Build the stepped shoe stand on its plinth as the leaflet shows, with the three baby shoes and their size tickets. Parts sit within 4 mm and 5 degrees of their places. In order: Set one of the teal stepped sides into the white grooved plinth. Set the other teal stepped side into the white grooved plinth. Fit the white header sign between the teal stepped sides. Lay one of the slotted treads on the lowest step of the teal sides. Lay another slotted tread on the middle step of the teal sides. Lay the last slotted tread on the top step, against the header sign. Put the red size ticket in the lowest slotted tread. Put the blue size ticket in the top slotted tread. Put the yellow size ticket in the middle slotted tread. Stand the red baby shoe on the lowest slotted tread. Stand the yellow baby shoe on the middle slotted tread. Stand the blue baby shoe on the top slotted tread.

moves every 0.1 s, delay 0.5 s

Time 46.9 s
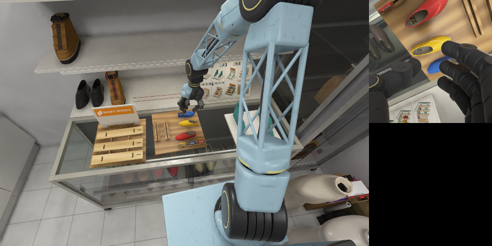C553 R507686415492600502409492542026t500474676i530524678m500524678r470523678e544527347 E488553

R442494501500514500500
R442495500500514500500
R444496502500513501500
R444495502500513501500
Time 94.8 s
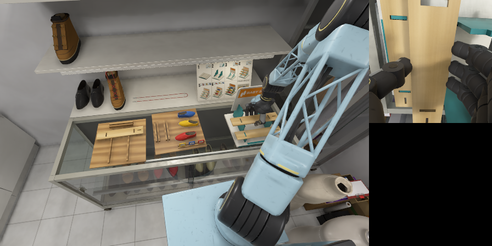C553 R609707411500600502484498599052t500461676i530537678m500537678r470536678e595540347 E488553

R500505500
hold
hold
R500500500
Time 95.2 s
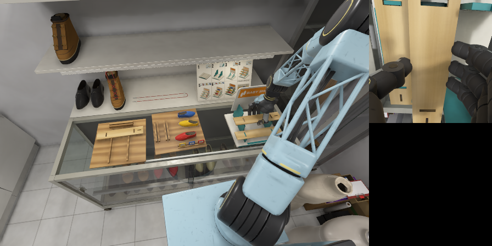C553 R614709413498600502484498599052t500461676i530537678m500537678r470536678e599544347 E488553

hold
hold
hold
R500502500
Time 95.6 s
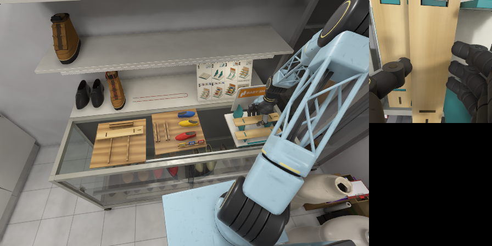C553 R614711413498600502484498599052t500461676i530537678m500537678r470536678e599545348 E488553

R500504500
R500504500
Rt500520495i500489498m500488498r500488498
Rt500507498i500496499m500496499r500496499
Rt500499500i500501500m500501500r500501500
hold
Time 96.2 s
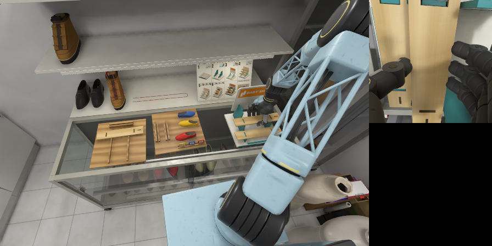C553 R614711413499600502484497599052t500461676i530537678m500537678r470536678e599546349 E488553

Ri500501500m500501500r500501500
Rt500499500i500501500m500501500r500501500
Rt500498500i500503500m500503500r500503500
Rt500494500i500507500m500507500r500507500
Rt500493500i500505500m500506500r500506500
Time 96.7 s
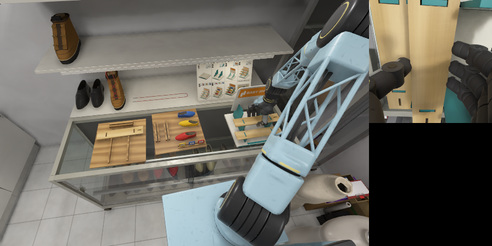C553 R614712413498600502484497599055t500459676i530538678m500538678r470538678e599546349 E488553

Rt500496500m500503500r500504500
Rm500501500
hold
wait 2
R500490500t500501500m500499500r500499500
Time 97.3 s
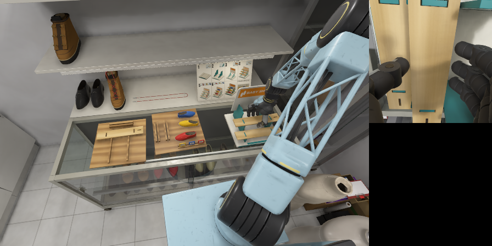C553 R614712413498600502484497599065t500455676i530543678m500543678r470543678e599546349 E488553

R500479497
R500470486
R497468474
R485473467
R470481466
R456492474500500500500
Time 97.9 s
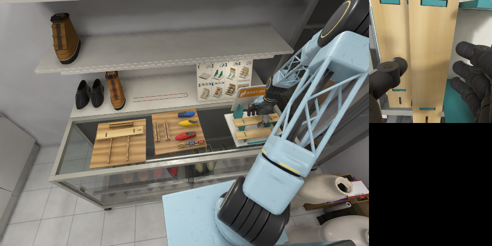C553 R614710413498600502484497599067t500454676i530544678m500544678r470544678e599546348 E488553

R448499485
R445503493
R444504497
R444505498
